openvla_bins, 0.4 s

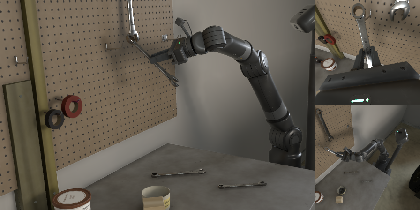R -12 -164 1345, -89 24 38, 21 -52 83, 21. Camera 619, -5 -97 -24

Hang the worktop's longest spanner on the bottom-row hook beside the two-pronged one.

121 129 134 127 129 129 0
